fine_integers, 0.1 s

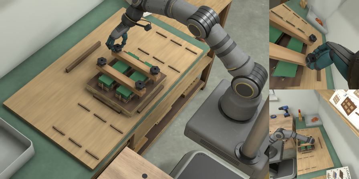R 595 55 143, 0 0 -100, 42 91 0, 28, tips 13 19 104, 16 59 105, 3 60 105. Base. Camera -111 1003 1326, 34 -53 -78, -80 -60 6
59457,5471,14314,6704,30685,75,2796,1280,1919,10404,1635,5943,10513,324,6007,10498,0,0,0

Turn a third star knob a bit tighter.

59455,5530,14375,7902,30394,64,1231,1680,5519,8804,1635,3343,9513,425,4507,9998,15,10,1
